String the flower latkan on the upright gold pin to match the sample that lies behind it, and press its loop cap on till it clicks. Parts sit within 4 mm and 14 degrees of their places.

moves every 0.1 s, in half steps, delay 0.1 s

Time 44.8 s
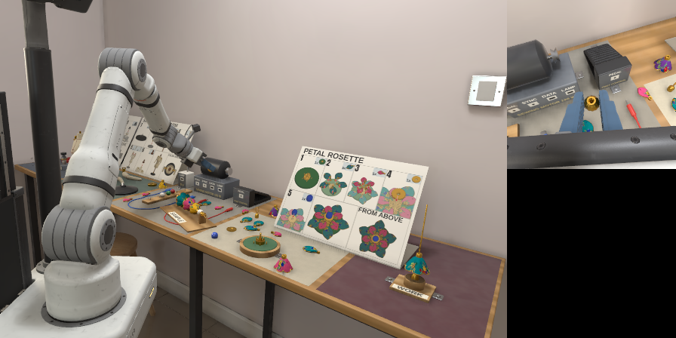C513 R465584581565559549560500420019e420498476

R583484419499518498500
R583484419499518498500
R582484420500518500500
R583482419500518500500
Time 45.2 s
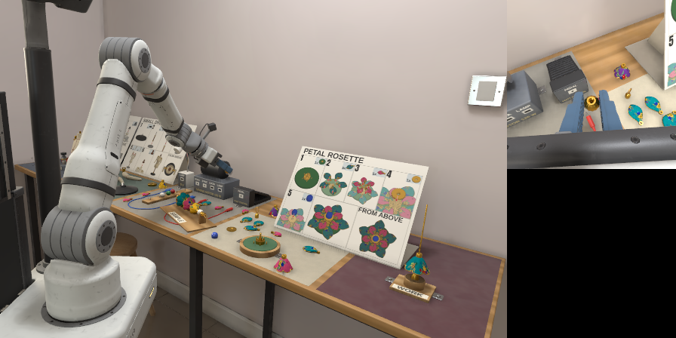C513 R483580565570559540549500413019e425493467

R583482419500518500500
R583484419500518500500
R582484420499518498500
R583484419499518498500
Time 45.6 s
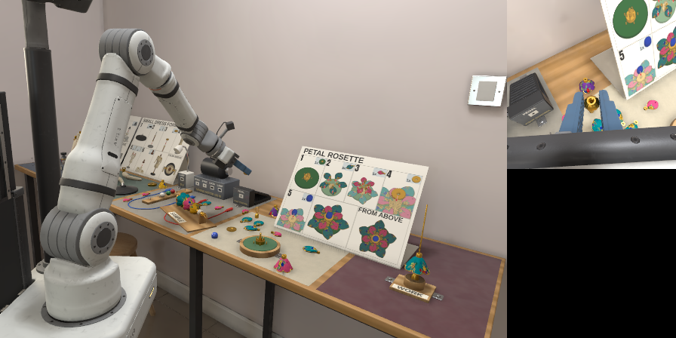C513 R500577548575559531538501408019e430489458

R583482419500518500500
R583484419500518500500
R582482420500518500500
R582482420499518498500
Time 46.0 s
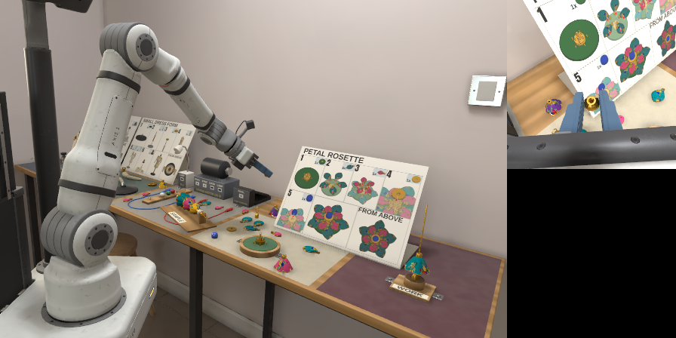C513 R517574531578559521526500403019e433487451

R582482417499518498500
R582484417500518500500
R580484419500518500500
R582482420500518500500
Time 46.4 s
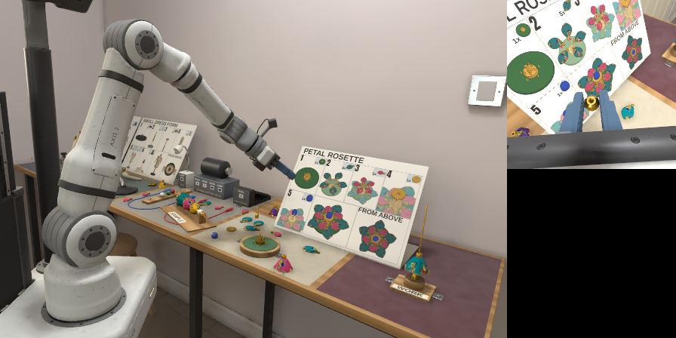C513 R535570514580559511514500401019e437486447

R582482420499518498500
R582482417499518498500
R580482419499518498500
R580484419500518500500
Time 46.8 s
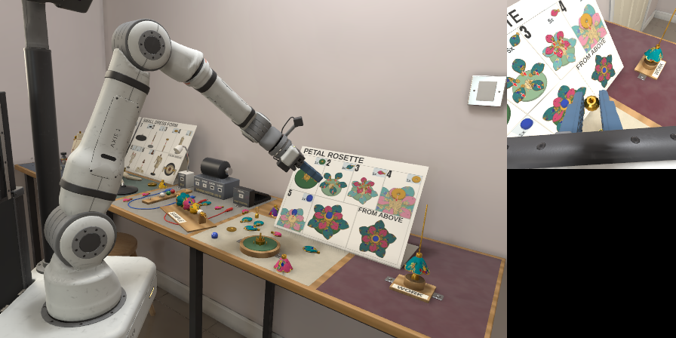C513 R552567497581559501501500400019e443487444

R580484419500518500500
R580482419500518500500
R580482419499518498500
R580482419500518497500
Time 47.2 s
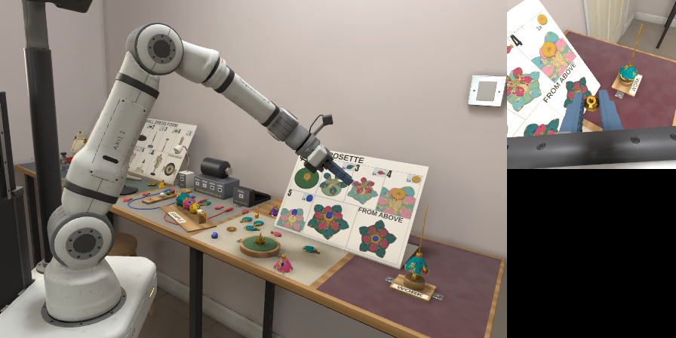C513 R569563480580559490488500401019e450489442

R580484419502518499500
R577484421500516500500
R571484427499516498500
R556488443499512498500
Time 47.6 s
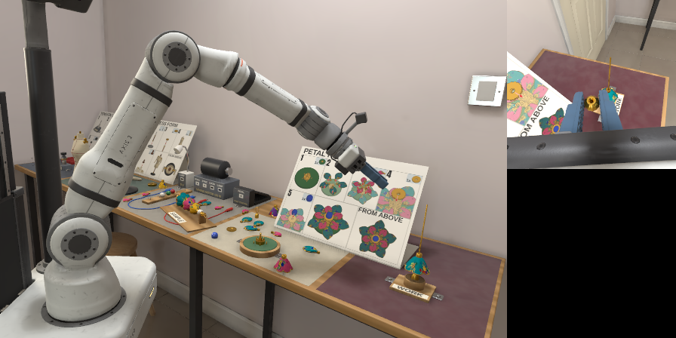C513 R585560463578559481476500403019e460493440

R539490460499508498500
R520494480
R506498492500502500500
hold
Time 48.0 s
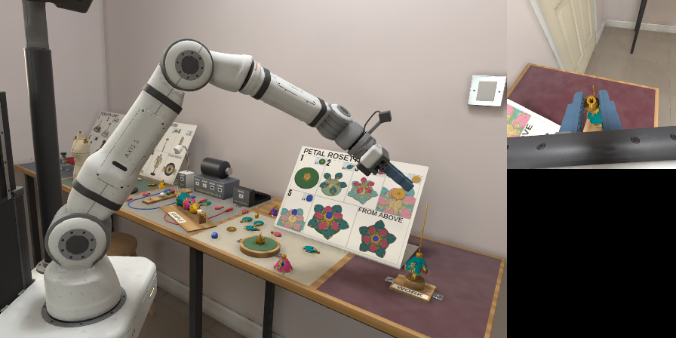C513 R594558454577559475469500405019e466496439

R498498501
R503498500
R520500493
R541504486
